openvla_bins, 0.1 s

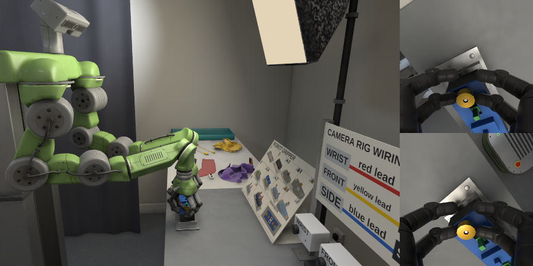R -59 310 1010, -1 97 24, -84 -14 53, 19, tips 19 -18 130, 18 17 130, -18 19 131, -18 -19 132. L -58 267 1180, -2 97 24, 92 12 -37, 20, tips 18 18 130, 18 -18 131, -18 -19 132, -18 19 132. Base. Camera 604, 2 -97 -25

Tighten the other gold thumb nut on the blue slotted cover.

130 128 127 128 91 119 61 128 128 128 128 128 128 128 128 128 128 128 128 125 128 128 129 90 119 60 128 128 128 128 128 128 128 128 128 128 128 128 128 128 128
